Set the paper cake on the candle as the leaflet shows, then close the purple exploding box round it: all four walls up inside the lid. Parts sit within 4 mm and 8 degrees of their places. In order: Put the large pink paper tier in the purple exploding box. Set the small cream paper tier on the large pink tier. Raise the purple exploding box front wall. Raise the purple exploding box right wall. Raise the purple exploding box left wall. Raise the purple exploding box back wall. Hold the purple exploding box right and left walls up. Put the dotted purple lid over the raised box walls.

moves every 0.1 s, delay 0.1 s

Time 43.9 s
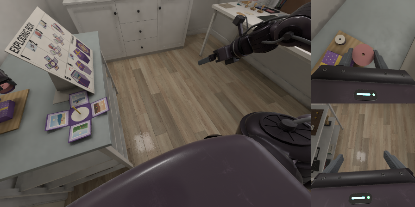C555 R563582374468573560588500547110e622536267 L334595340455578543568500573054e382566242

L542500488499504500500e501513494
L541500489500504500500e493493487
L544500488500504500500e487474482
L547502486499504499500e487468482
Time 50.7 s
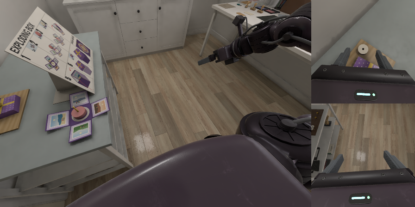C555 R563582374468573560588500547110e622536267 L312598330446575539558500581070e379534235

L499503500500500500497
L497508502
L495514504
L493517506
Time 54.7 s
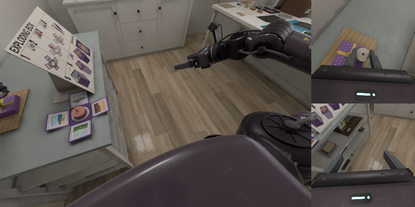C555 R525583367428557540556512582110e621542279 L341595330453574548572500569034e377531221

R455501481503485508500 L553502491500508500500e500497490
R454501479503485508500 L552501491500508499500e500498493
R454501476503485508500 L552501491500507499500
R454500474503485507500 L552501492500507500500
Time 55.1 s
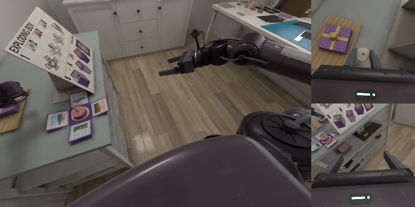C555 R507583360416547526536513592110e619545287 L361595327459574553579500561034e376530217

R455500473503485507500 L552501492500508500500
R456500471502485508500 L552501491499508499500
R457499468502484508500 L553501491499507499500e504491512
R459498468503484508500 L553500492500507500500e505489515
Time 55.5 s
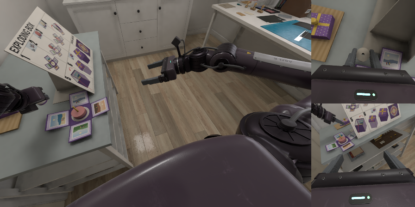C555 R486584348407536506511512599110e614549300 L385595323465574557585500552034e377529218

R461498467503485508500 L552501491500507500500e506490518
R462501466503485508500 L547501492500507500500e506491518
R464505467503485507500 L538500493500506500500e506492517
R469515471503485507500 L525500495500504499500e505494511
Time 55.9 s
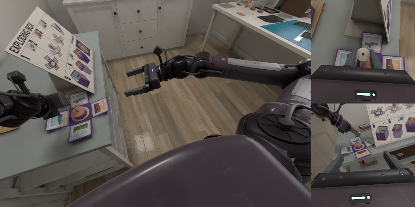C555 R466584332405524482483507598110e602558316 L409596320472574561591501541034e380524226

R475529477502486507500 L511500497e503498506
R482534485502488506500
R489532491502491504500
R495522494501495503500
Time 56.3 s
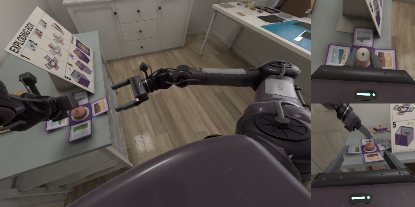C555 R456597323408515463463501593110e591567324 L414596319474574562592500539034e381523227

R499509497
hold
hold
hold
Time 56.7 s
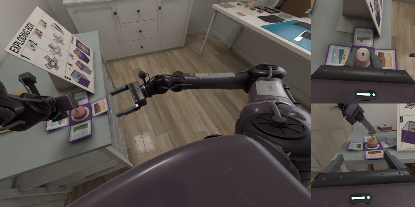C555 R455601322409514461460500592110e590568324 L414596319474574562592500539034e381523227

hold
hold
R500498499
hold
hold
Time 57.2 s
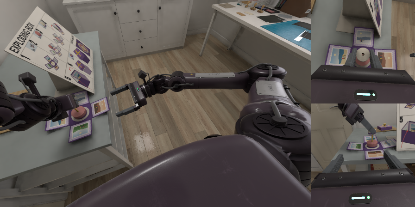C555 R455600322409514461461500592110e590568324 L414596319474574562592500539034e381523227

hold
L501501500
L502503500
L501504499
L500506499
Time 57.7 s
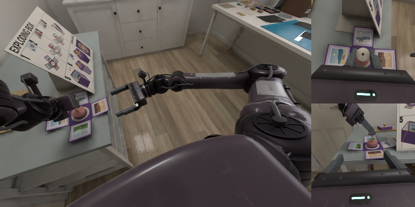C555 R455600322409514461461500592110e590568324 L414597319474574562592500539034e381523228

L500507499
L501508499
L501512499
L500516499
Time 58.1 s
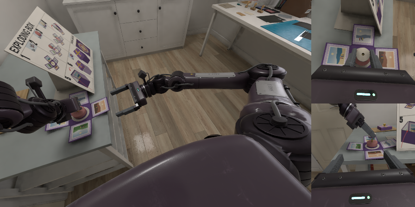C555 R455600322409514461461500592110e590568324 L414602319474574562592500539034e380525230

L500513499
L501508499
L500503499
hold
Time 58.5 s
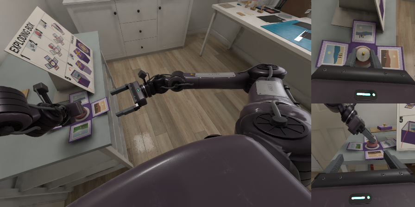C555 R455600322409514461461500592110e590568324 L414606319474574562592500539034e380527231

hold
hold
L501499499500500500512
hold
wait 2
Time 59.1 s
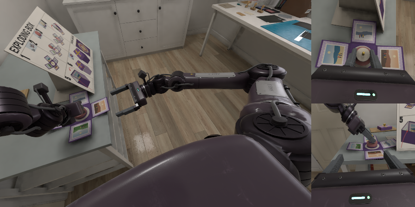C555 R455600322409514461461500592110e590568324 L414606319474574562592500539034e380527231

hold
hold
L500498499498500499500
L500494499494500498500
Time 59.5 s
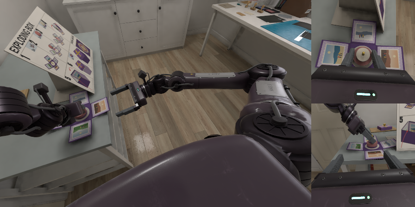C555 R455600322409514461461500592110e590568324 L414606319474575561592500539046e380527231

L500491500491500497500
L500490501491500496500
L500492500493500497500
hold
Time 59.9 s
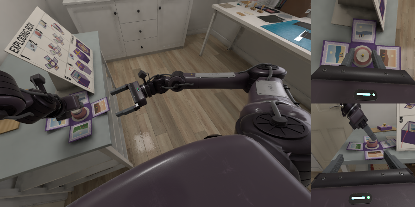C555 R455600322409514461461500592110e590568324 L414603319478583551592500539046e381525232

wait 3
L500499499500500500460
L500499499500500500460
L500499499500500500460
hold
hold
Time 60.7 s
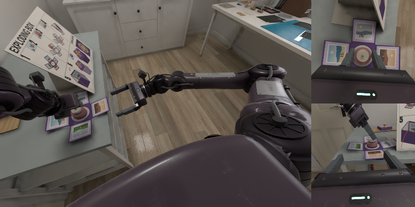C555 R455600322409514461461500592110e590568324 L414602319478584550592500539045e381524232

L501499499500500500461
hold
hold
L500500499
